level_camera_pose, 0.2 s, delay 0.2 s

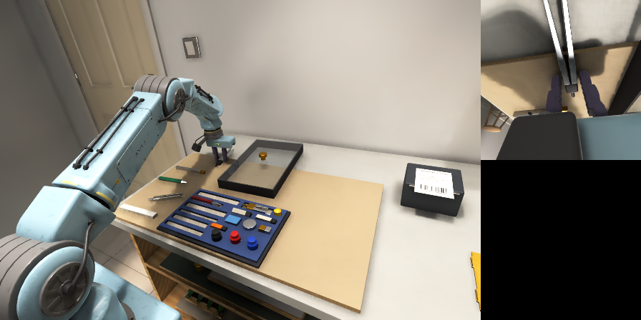R -145 470 905, 1 100 -1, 91 -1 -42, 26. Base. Camera 499, -6 48 88, 99 12 0
R464617476501600499591499458026 B500500500

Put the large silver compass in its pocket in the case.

R464617476501600500591499458000
